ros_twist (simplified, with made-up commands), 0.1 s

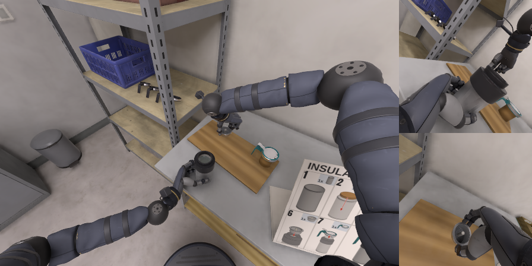R 590 -147 123, 0 0 -100, 54 -84 0, 51, tips 15 12 124, 24 79 125, 6 78 125, -10 41 59, -22 40 54. L 428 -33 50, 26 -95 -19, -97 -26 -1, 63, tips 15 -9 124, 21 -87 125, 4 -88 125, -12 -86 121, -27 -82 109. Camera 129 -4 616, 67 -3 -74, -5 -100 0

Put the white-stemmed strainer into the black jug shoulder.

right_twist: {linear: {x: -0.186, y: 0.115, z: 0.100}, angular: {x: 0.00, y: 0.00, z: 0.00}}
right_gripper: {position: 0.037}
right_thumb: {thumb_x: 0.000, thumb_y: 0.000, thumb_z: 0.000}
right_index: {index_x: 0.000, index_y: 0.000, index_z: 0.000}
right_middle: {middle_x: 0.000, middle_y: 0.000, middle_z: 0.000}
right_ring: {ring_x: 0.000, ring_y: 0.000, ring_z: 0.000}
right_little: {little_x: 0.000, little_y: 0.000, little_z: 0.000}
left_twist: {linear: {x: 0.000, y: 0.000, z: 0.000}, angular: {x: 0.00, y: 0.00, z: 0.00}}
left_gripper: {position: 0.048}
left_thumb: {thumb_x: 0.000, thumb_y: 0.000, thumb_z: 0.000}
left_index: {index_x: 0.000, index_y: 0.000, index_z: 0.000}
left_middle: {middle_x: 0.000, middle_y: 0.000, middle_z: 0.000}
left_ring: {ring_x: 0.000, ring_y: 0.000, ring_z: 0.000}
left_little: {little_x: 0.000, little_y: 0.000, little_z: 0.000}
